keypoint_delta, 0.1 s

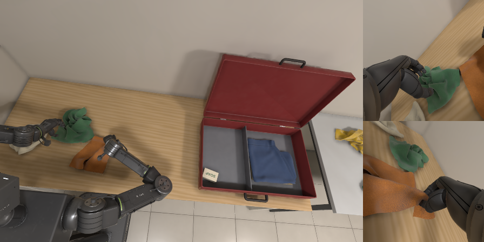R -286 1086 366, -1 100 0, -53 -1 85, 1, tips 11 36 102, 14 50 105, 3 50 105, -11 44 102, -24 46 92. L -523 973 399, 3 100 8, -26 9 -96, 41, tips 12 -13 104, 18 -66 105, 3 -66 105, -11 -66 102, -24 -68 91. Base. Camera 1965, 11 89 45, 99 -12 0

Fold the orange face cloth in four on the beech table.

R510497502499499505504500497t505523487i502482493m502492497r500500500l500500500 L500500500501500504499500496t500501500i500500500r500500500l500500500 B500500500
